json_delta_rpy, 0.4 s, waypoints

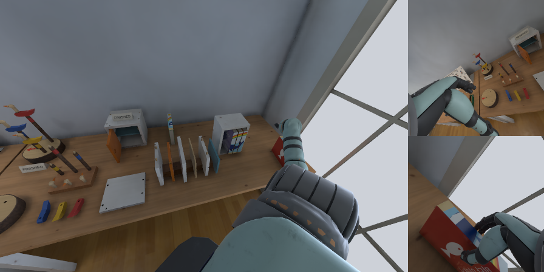R 96 -800 875, 0 0 -100, -60 -80 0, 42, tips 13 12 104, 18 66 105, 3 66 106. L 484 282 1242, 0 0 -100, -100 0 0, 81, tips 13 10 103, 18 -89 104, 3 -90 105. Base. Head -45 40. Camera 90 -62 1432, 50 -54 -68, -70 -71 5

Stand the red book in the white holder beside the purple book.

{"right": {"position": {"x": -0.4, "y": 0.4, "z": -38.0}, "rotation": {"roll": -0.2, "pitch": 0.0, "yaw": 0.0}, "grip": 0.35, "thumb": {"thumb_x": 0.0, "thumb_y": 6.0, "thumb_z": 0.0}, "index": {"index_x": 0.0, "index_y": -7.8, "index_z": 0.0}, "middle": {"middle_x": 0.0, "middle_y": -9.6, "middle_z": 0.0}}, "left": {"position": {"x": -0.1, "y": 0.0, "z": -0.1}}}
